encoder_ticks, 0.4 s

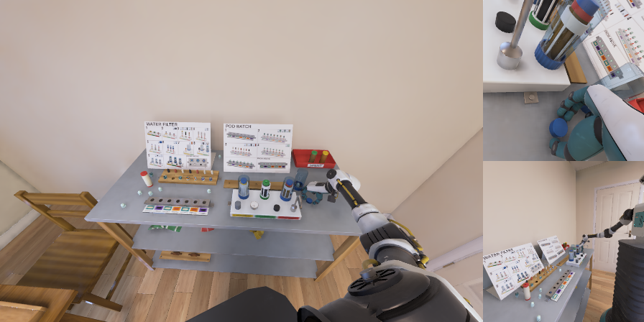R joints 12 50 60 80 -60 -58, 416 -567 16, 0 0 -100, 91 41 0, 36, tips 15 22 124, 24 72 125, 6 72 125, -10 40 66, -21 40 60. Torso joints 461. Base. Head -22 40. Camera 69 -39 723, 71 -29 -64, -38 -93 0
2189,2620,2731,2957,1371,1392,36,15,22,124,24,72,125,6,72,125,-10,40,66,-21,40,60,461,0,0,2048,1797,2503

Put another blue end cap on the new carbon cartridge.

2189,2620,2732,2957,1371,1392,26,15,26,124,24,66,125,6,66,125,-10,41,66,-21,40,60,461,0,0,2048,1796,2503
